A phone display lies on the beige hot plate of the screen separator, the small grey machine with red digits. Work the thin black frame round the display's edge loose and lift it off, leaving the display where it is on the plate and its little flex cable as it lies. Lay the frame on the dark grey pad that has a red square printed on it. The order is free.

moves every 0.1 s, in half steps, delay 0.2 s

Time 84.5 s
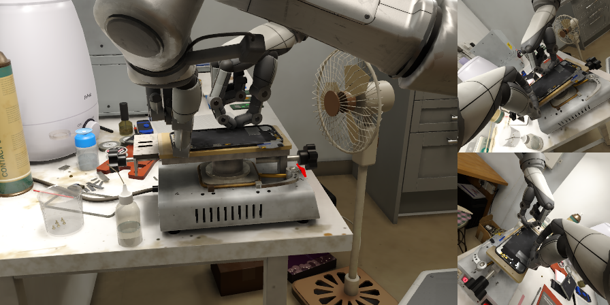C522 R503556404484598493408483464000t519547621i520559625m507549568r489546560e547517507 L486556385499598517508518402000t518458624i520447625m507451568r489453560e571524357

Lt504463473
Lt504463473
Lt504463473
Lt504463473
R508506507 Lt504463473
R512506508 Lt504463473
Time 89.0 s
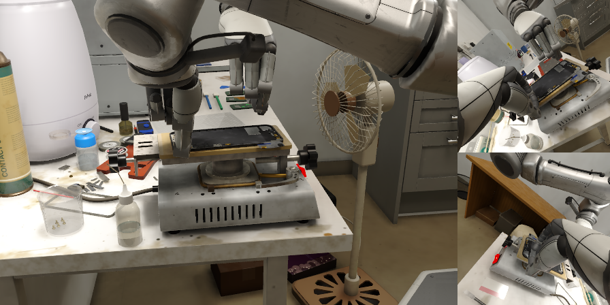C522 R511552407502599483508483402006t517535623i518567624m507547580r489543572e545505519 L486556385499598517508517402000t518458624i520447625m507451568r489453560e571524356

R503504503500478500500 Lt504463473
R503504503500492500500 Lt504463473
R502504504 Lt504463473
Lt504463473
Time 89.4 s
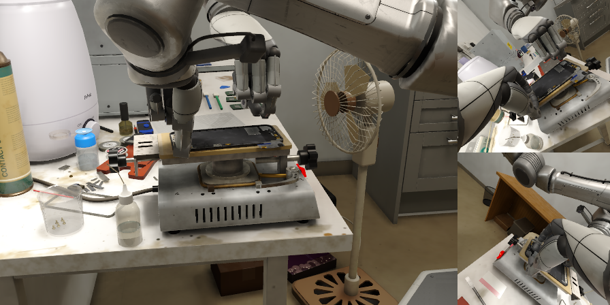C522 R512553406505598484529483406006t517535623i518567624m507547580r489543572e545509512 L486556385499598517508517402000t518458624i520447625m507451568r489453560e571524356

R501502502 Lt504463473
Lt504463473
Lt504463473
R503498503 Lt504463473
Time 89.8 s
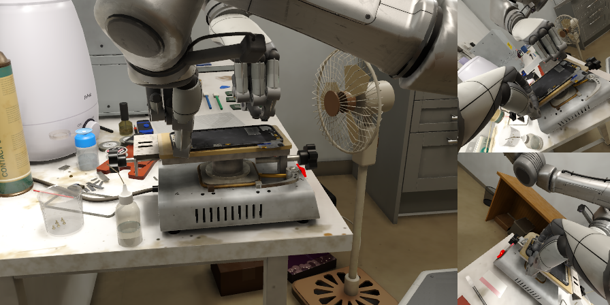C522 R511554406506599484529483406006t517535623i518567624m507547580r489543572e545510512 L486556385499598517508517402000t518458624i520447625m507451568r489453560e571524356

Lt504463473
Lt504463473
Lt504463473
R501502502 Lt504463473
R500506500 Lt504463473
R500508500 Lt504463473
R503508501 Lt504463473
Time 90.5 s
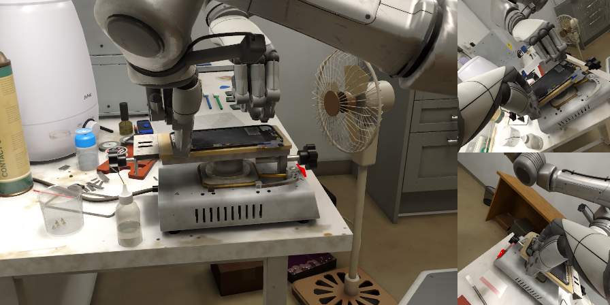C522 R511555406506599484528483406006t517535623i518567624m507547580r489543572e545510512 L486556385499598517508517402000t518458624i520447625m507451568r489453560e571524356

R503506501 Lt504463473
R503504503 Lt504463473
Lt504463473
Lt504463473
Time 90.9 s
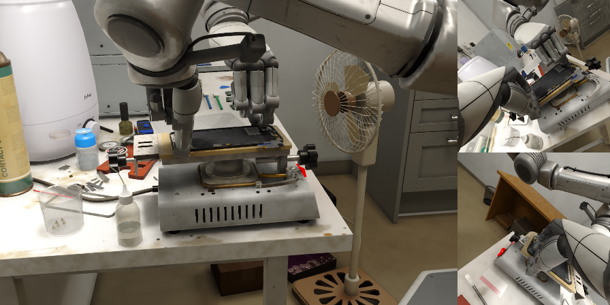C522 R511557406506599484529483406006t517535623i518567624m507547580r489543572e545512511 L486556385499598517508517402000t518458624i520447625m507451568r489453560e571524356

Lt504463473
Lt504463473
Rt500503499i500498500 Lt504463473
Rt501506500i501495500 Lt504463473
Lt504463473
Rt501505500i501495500 Lt504463473
Rt501505500i500495500 Lt504463473
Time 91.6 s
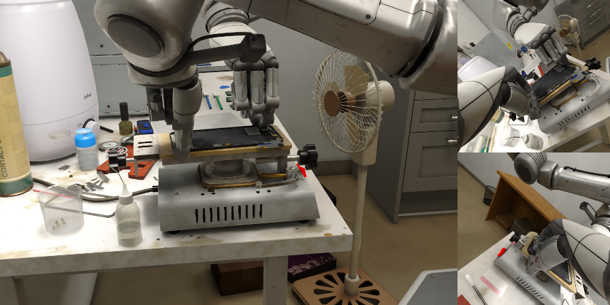C522 R511557406506598484528483406001t518539622i519565624m507547580r489543572e545512511 L486556385499598517508517402000t518458624i520447625m507451568r489453560e571524356

Rt501505500i500495500 Lt504463473
Rt500504500i500495500 Lt504463473
Rt500500499i501495500 Lt504463473
Rt500502499i500499500 Lt504463473
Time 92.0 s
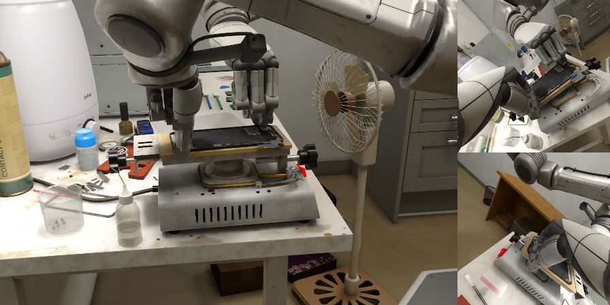C522 R511556406506598484528483406000t518543623i519560624m507547580r489543572e545512511 L486556385499598517508517402000t518458624i520447625m507451568r489453560e571524356

R501500502t501514494i502489494m500500498r500500498 Lt504463473
Rt503526487i504479486m500500496r500500497 Lt504463473
Rt505533480i507473479r500500497 Lt504463473
Rt505532480m500500497r500500497 Lt504463473
Rt505533480i507472478m500500497r500500497 L504500505t504463473
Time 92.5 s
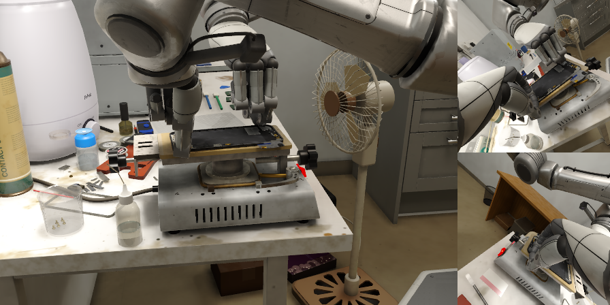C522 R511557406506599484528483406000t519544623i519557623m507547578r489543570e545512511 L486556385499598517508517402000t518458624i520447625m507451568r489453560e571524356

Rt505532480m500500497r500500497 Lt504463473
Rt505532480m500500497r500501497 Lt504463473
Rt504532479m500500497r500501497 Lt504463473
Rt504532479m500500497r500501497 Lt504463473
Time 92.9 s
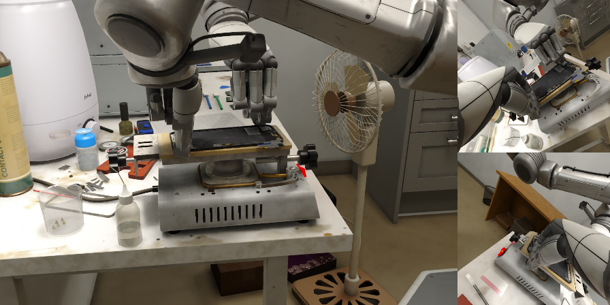C522 R511556407506599484528483405000t519545623i519558623m507547574r489543566e545512511 L486556385499598517508517402000t518458624i520447625m507451568r489453560e571524356

Rt504532479m500500497r500501497 Lt504463473
Rt504532479m500500497 Lt504463473
Rt504532479m500501497r500501498 Lt504463473
Rt504532479r500502499 Lt504463473
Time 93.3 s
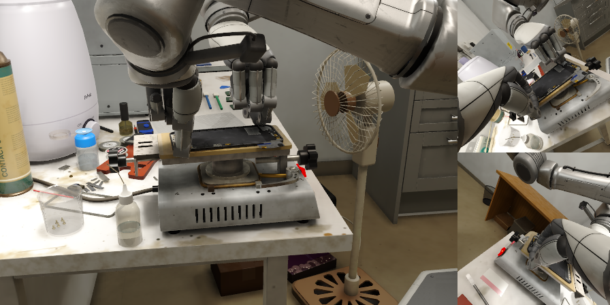C522 R511556407506599484528483405000t519545623i519558623m507548571r489545562e545512511 L486556385499598517508517402000t518458624i520447625m507451568r489453560e571524356

R504500498t504532479 Lt504463473
Rt504532479 Lt504463473
Rt504532479 Lt504463473
Rt504532479 Lt504463473
Rt504532479 Lt504463473
Rt504532479 Lt504463473
Rt504532479 Lt504463473
Rt504532479 Lt504463473
R504498500t504532479 Lt504463473
Rt504532479 Lt504463473
R504500498t504532479 Lt504463473
Rt504532479 Lt504463473
Rt504532479 Lt504463473
Rt504532479 Lt504463473
Rt504532479 Lt504463473
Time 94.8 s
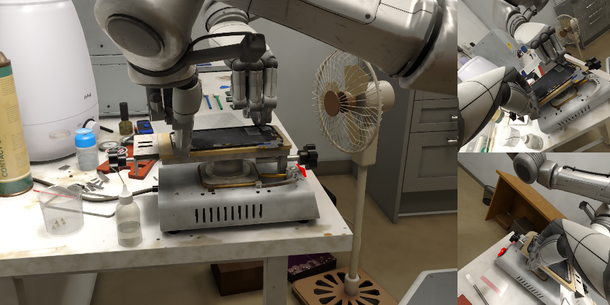C522 R511557407506599484528483405000t519545623i519558623m507549567r489547560e545512511 L486556385499598517508517402000t518458624i520447625m507451568r489453560e571524356

Rt504532479 Lt504463473
Rt504532479 Lt504463473
Rt504532479 Lt504463473
Rt504532479 Lt504463473
Rt504530481i507473480 Lt504463473
Rt503525485i505477484m500500499r500500499 Lt504463473
Rt502520489i504482488m500501499 Lt504463473
Rt501515493i503487493 Lt504463473
Rt501511495i502491495 Lt504463473
R503498501t500509496i501493496 Lt504463473
Rt500507497i501494497 Lt504463473
Rt500506497i501495498m500499501 Lt504463473
Rt500506497i501496498r500500501 Lt504463473
Rt500505498m500499502r500499502 Lt504463473
R498498501t500505498i501497499m499499503 Lt504463473
R496498500t499504498i500498499m499499503r500499503 Lt504463473
R491498500m500500503r500499503 Lt504463473
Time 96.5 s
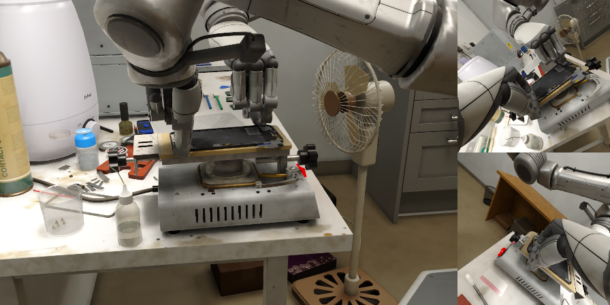C522 R511556406506599484528483406000t519544623i520558623m507548568r489546561e545512511 L486556385499598517508517402000t518458624i520447625m507451568r489453560e571524356

R491498500m500500503 Lt504463473
R491498500t500505498 Lt504463473
R491498500r500500501 Lt504463473
R491498500 Lt504463473
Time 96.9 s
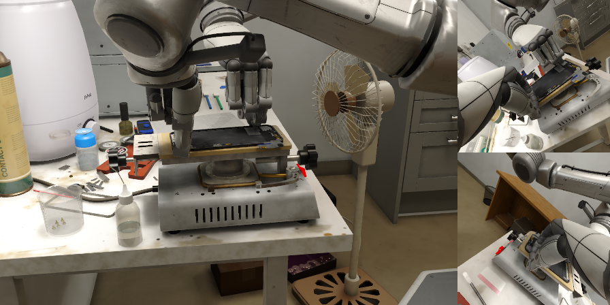C522 R509557406506599484529483406000t519544623i519557623m507547572r489545564e546512509 L486556385499598517508517402000t518458624i520447625m507451568r489453560e571524356

R491498500 Lt504463473
R491498500 Lt504463473
R491498500 Lt504463473
Lt504463473
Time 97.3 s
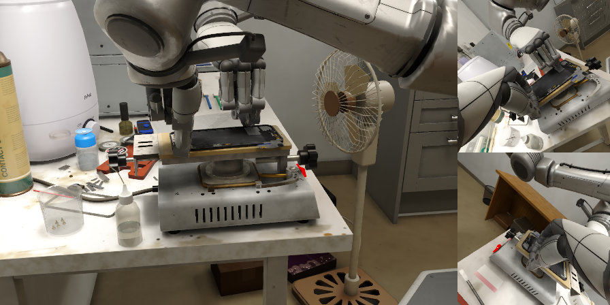C522 R507557406506599484529483406000t519544623i519558623m507547573r489545565e546512507 L486556385499598517508517402000t518458624i520447625m507451568r489453560e571524356

Lt504463473
R501498502m500500501 Lt504463473
Lt504463473
Lt504463473
Lt504463473
Lt504463473
Lt504463473
Lt504463473
Lt504463473
Lt504463473
Lt504463473
Lt504463473
Lt504463473
R498498501 Lt504463473
R494498501 Lt504463473
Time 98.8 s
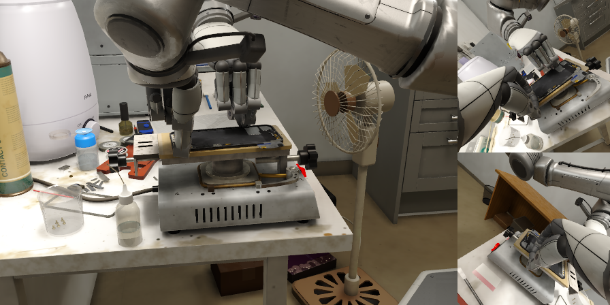C522 R506557405506599484528483406000t519544623i519558623m507547573r489545565e546511506 L486556385499598517508517402000t518458624i520447625m507451568r489453560e571524356

R491498500 Lt504463473
R491498500 Lt504463473
R491498500 Lt504463473
R491498500 Lt504463473
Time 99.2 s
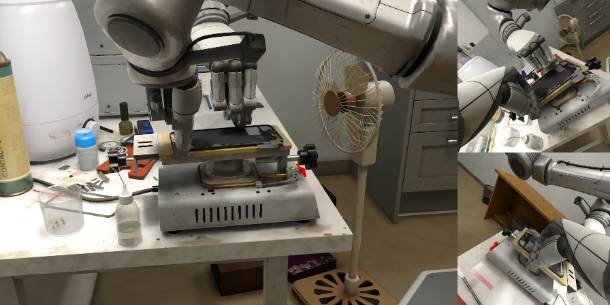C522 R504557405506599484529483406000t519544623i519558623m507547573r489545565e546511504 L486556385499598517508517402000t518458624i520447625m507451568r489453560e571524356

R491498500 Lt504463473
R491498500 Lt504463473
R491498500 Lt504463473
R494498501 Lt504463473
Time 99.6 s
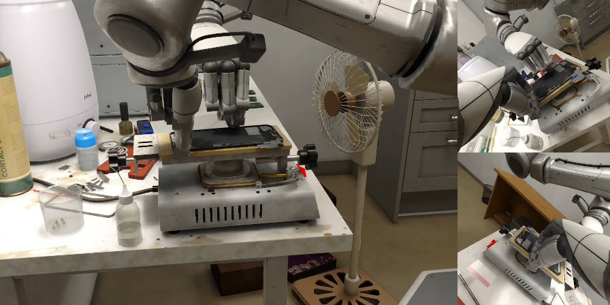C522 R502557405506599484529483406000t519544623i519558623m507547573r489545565e547511501 L486556385499598517508517402000t518458624i520447625m507451568r489453560e571524356

R496498502 Lt504463473
Lt504463473
Lt504463473
R503498501 Lt504463473
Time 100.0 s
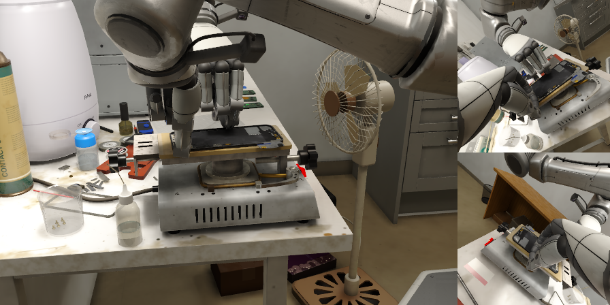C522 R500557404506599484529483406000t519545623i519558623m507547573r489545565e547510499 L486556385499598517508517402000t518458624i520447625m507451568r489453560e571524356

Rt501507497i501495498r500499501 Lt504463473
Rt502517492i503486492 Lt504463473
Rt503527485i505477485m500500499r500500499 Lt504463473
R503500501t505533480i507472479m500501497r500501497 Lt504463473
Rt505533479m500500497 Lt504463473
Rt505533479i507472478m500500497r500501497 Lt504463473
Rt505533479m500501498 Lt504463473
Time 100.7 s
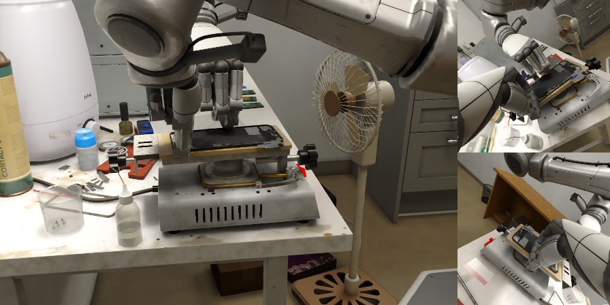C522 R500557404506599484528483406000t519545623i520557623m507548571r489545563e547510498 L486556385499598517508517402000t518458624i520447625m507451568r489453560e571524356

R503500501t505533479m500501498r500501498 Lt504463473
Rt505533479 Lt504463473
Rt505533479 Lt504463473
Rt505533479 Lt504463473
Rt505533479 Lt504463473
R503498501t505533479 Lt504463473
Rt505533479 Lt504463473
Rt505533479 Lt504463473
Rt505533479 Lt504463473
Rt505533479 Lt504463473
Rt505533479 Lt504463473
R503496501t505533479 Lt504463473
R503492501t505533479 Lt504463473
R504488500t505533478 Lt504463473
R504486500t505533478 Lt504463473
R503484501t505533478i507472477 Lt504463473
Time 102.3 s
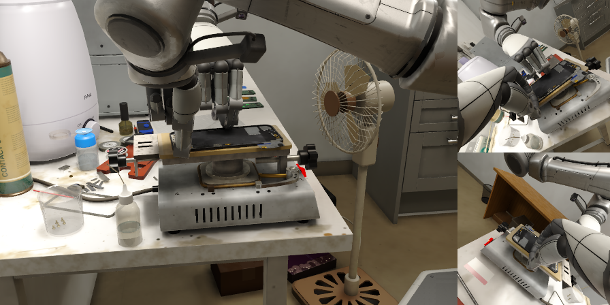C522 R500556405506599484528483406000t519545623i519557624m507548568r489546560e547510498 L486556385499598517508517402000t518458624i520447625m507451568r489453560e571524356

R503482501t505533478 Lt504463473
Rt505534477i507471476 Lt504463473
Rt505534477 Lt504463473
Rt505534477 Lt504463473
Rt505534478i507470476 Lt504463473
Rt505534478 Lt504463473
Rt505534477 Lt504463473
R504482500t505535476i507469474 Lt504463473
Rt505535476 Lt504463473
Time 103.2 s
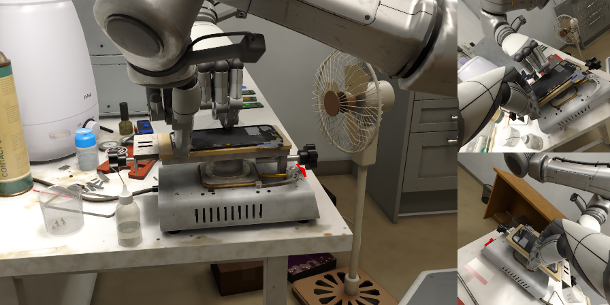C522 R500556405506599484528483406000t519546624i520557624m507548568r489546560e547510499 L486556385499598517508517402000t518458624i520447625m507451568r489453560e571524356

Rt505535476 Lt504463473
Rt505535476 Lt504463473
Rt505535476 Lt504463473
Rt505535476 Lt504463473
Rt505535476 Lt504463473
Rt505535476 Lt504463473
Rt505535476 Lt504463473
Rt505535476 Lt504463473
Rt505535476 Lt504463473
Rt505535476 Lt504463473
Rt505535476 Lt504463473
Rt505535476 Lt504463473
Rt505535476 Lt504463473
Rt505535476 Lt504463473
Rt505535476 Lt504463473
Rt505535476 Lt504463473
Rt505535476 Lt504463473
Rt505535476 Lt504463473
Rt505535476 Lt504463473
Rt505535476 Lt504463473
Rt505535476 Lt504463473
R503486501t505535476 Lt504463473
R503490501t505535476 Lt504463473
R504494500t505535476 Lt504463473
R504498500t505535476 Lt504463473
Rt505535476 Lt504463473
Rt505535476 Lt504463473
Rt505535476 Lt504463473
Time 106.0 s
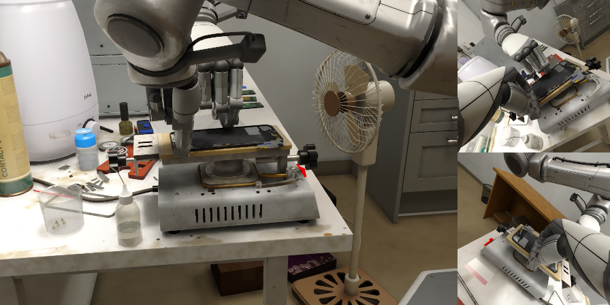C522 R500556405506599484528483406000t519546624i520558624m507548568r489546560e547510499 L486556385499598517508517402000t518458624i520447625m507451568r489453560e571524356

Rt505535476 Lt504463473
Rt505535477 Lt502470481i504521485
Rt505535477 Lt500489495i501508496
Rt505535477 Lt500501500i500500501
Rt505535477 Li500499500
Rt505535477 Lt500501499i500495500m500500502r500502503
Rt505534477 Lt500501499i499494500m500499504r500502505
Rt505534477 Lt500503499i499492501m500499504r500501505
Rt505534477 Lt499506499i498490500m500502507r500501506
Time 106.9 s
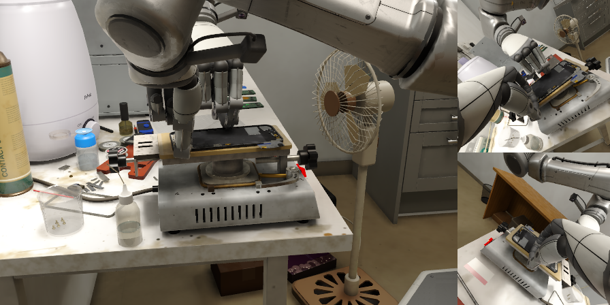C522 R500556405506599484528483406000t519546624i520558624m507548568r489546560e547510498 L486556385499598517508517402000t518460624i520445624m507451569r489454562e571524356

Rt505535477 Lt499506499i498488499m500501505r500501505
Rt505534477 Lt500503499i499492499r500501504
R504498500t505534477 Li500498500m500500502
Rt505534477 Lt500499500i500502500m499500502r500500501
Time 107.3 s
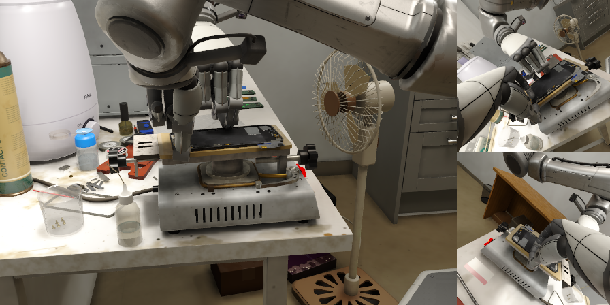C522 R500556405506599484528483406000t519546624i520558624m507548568r489546560e547510498 L486556385499598517508517402008t517466622i518432624m507452576r489456569e571524356

Rt505534477 Li500503500
Rt505534477 Lm500500502r500500501
Rt505534477
Rt505534477 Lm500500502
Rt505534477
Rt505534477
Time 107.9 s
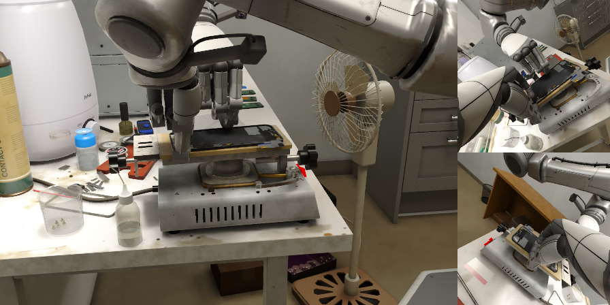C522 R500556405506599484528483406000t519546624i520558624m507548568r489546560e547510498 L486556385499598517508517402006t517465622i518433624m507453579r489456571e571524356

Rt505534477
Rt505534477 L503496501
Rt505534477 L504492500
Rt505534477 L505486498
Rt505534477 L508480494
Rt505534477 L512474492
Rt505534477 L515474493500494500500
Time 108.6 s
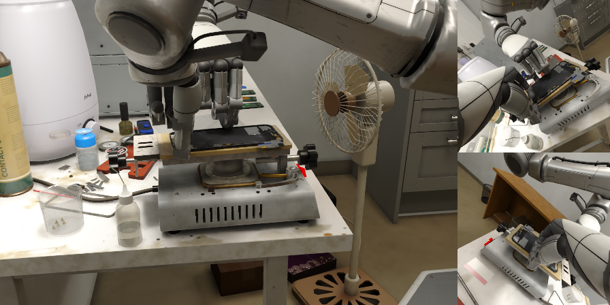C522 R500556405506599484528483406000t519546624i520558624m507548568r489546560e547510498 L486555385499598517508517402006t517465622i518433624m507453580r489456571e571524356

Rt505534477 L517476494500488500500
Rt505534477 L524480494500478500500
Rt505534477 L526480495500468500500
Rt505534477 L527484497500462500500
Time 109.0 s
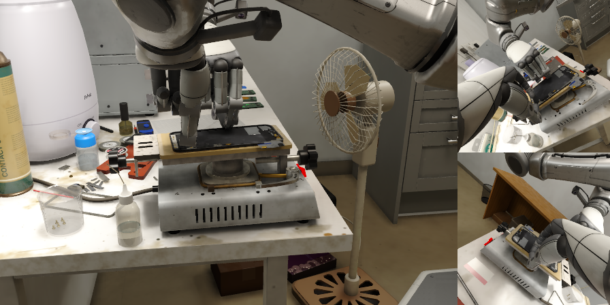C522 R500556405506599484528483406000t519546624i520558624m507548568r489546560e547510498 L489550383498599517512517402006t517465622i518433624m507453580r489456571e574525352

Rt505534477 L528486498503460501500
Rt505534477 L531488501503462501500
Rt505534477 L529490502500462500500
Rt505534477 L530492504500462500500
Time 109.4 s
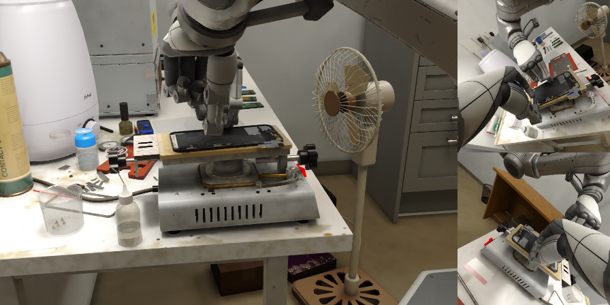C522 R500556405506599484528483406000t519546624i520558624m507548568r489546560e547510498 L494547382493599516538517409006t517465622i518433624m507453580r489456571e585532341

Rt505534477 L531492506502462499500
Rt505534477 L531494506502462499500
Rt505534477 L529496507500462500500
Rt505534477 L528498509500462500500
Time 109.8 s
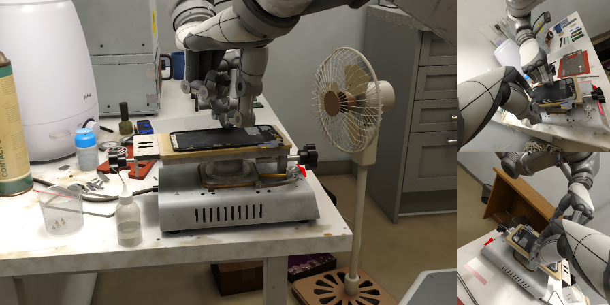C522 R500556405506599484528483406000t519546624i520558624m507548568r489546560e547510498 L500545382489599513562517423006t517465622i518433624m507453580r489456571e595537333

Rt505534477 L529498511500462500500
Rt505534477 L530500513500462500500
Rt505534477 L528502514500460500500
Rt505534477 L526502515500460500500
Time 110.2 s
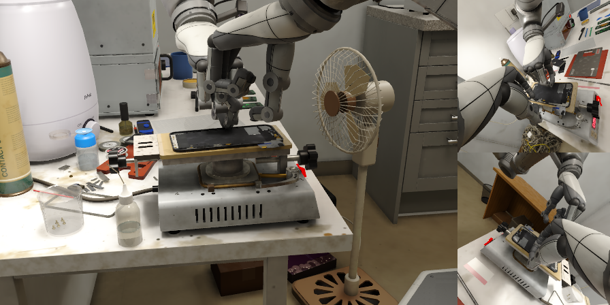C522 R500556405506599484528483406000t519546624i520558624m507548568r489546560e547510498 L506545383486598510581517444006t517465622i518433624m507453580r489456571e602541330

Rt505534477 L527504516500462500500
Rt505534477 L526504519500462500500
Rt505534477 L523506518500462500500
Rt505534477 L522508519500462500500
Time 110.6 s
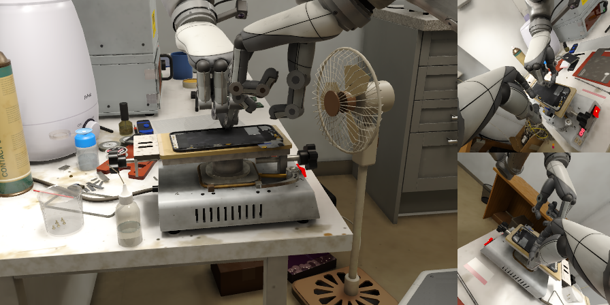C522 R500556405506599484528483406000t519546624i520558624m507548568r489546560e547510498 L511546386483598505594518470006t517465622i518433624m507453580r489456571e605546330

Rt505534477 L521510521499464498500
Rt505534477 L517510523499478498500
Rt505534477 L514512522
Rt505534477 L511514519
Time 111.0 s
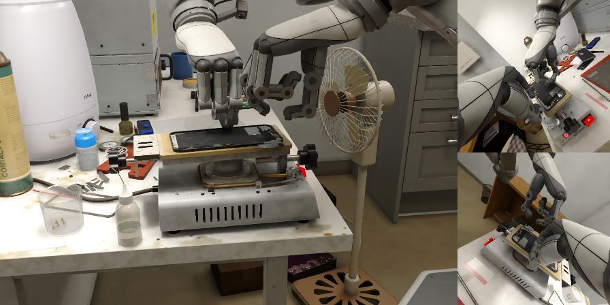C522 R500556405506599484528483406000t519546624i520558624m507548568r489546560e547510498 L516548389482598501598518498006t517465622i518433624m507453580r489456571e602550335

Rt505534477 L508514518
Rt505534477 L505510515
Rt505534477 L503506512
Rt505534477
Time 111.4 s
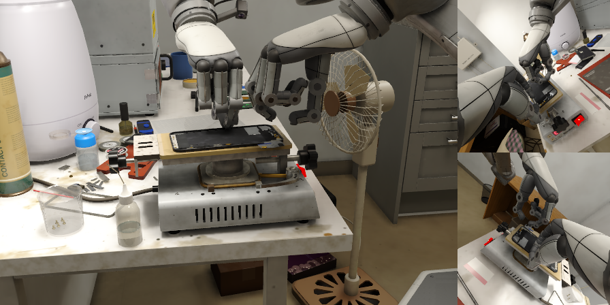C522 R500556405506599484528483406000t519546624i520558624m507548568r489546560e547510498 L518551393482598500598518501006t517465622i518433624m507453580r489456571e602553337

Rt505534477 L501500502
Rt505534477
Rt505534477
Rt505534477
